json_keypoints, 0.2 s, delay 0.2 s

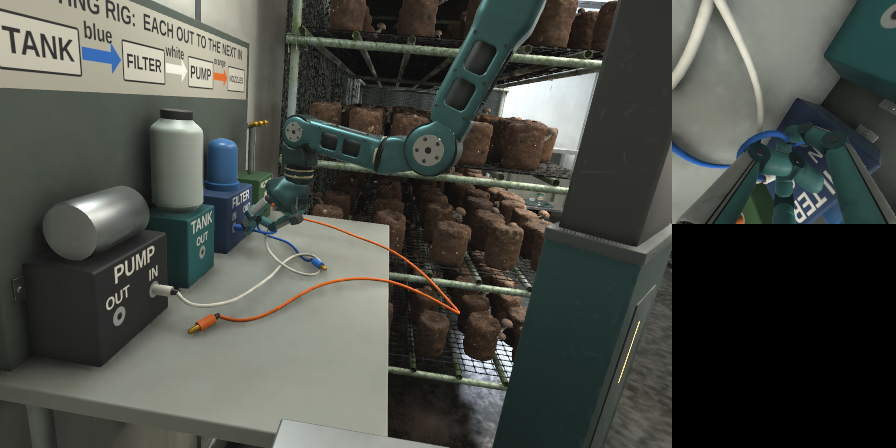R 489 204 48, 50 42 -76, 59 48 65, 16, tips 0 30 106, 8 5 149, -8 5 149. Base. Camera -246 669 333, 69 -67 -28, -68 -73 9
{"arm": {"points": [429.2, 153.1, 138.8, 478.2, 194.8, 35.9, 499.4, 212.3, 59.4], "thumb": [0.0, 29.9, 106.2], "index": [8.4, 4.8, 149.1], "middle": [-8.2, 4.7, 148.5]}, "base": [0.0, 0.0, 0.000]}

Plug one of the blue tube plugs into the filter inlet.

{"arm": {"points": [443.7, 166.2, 138.8, 491.8, 206.8, 34.2, 517.5, 228.2, 63.9], "thumb": [0.0, 29.3, 105.8], "index": [-14.7, -8.0, 131.4], "middle": [14.0, -7.8, 131.8]}}
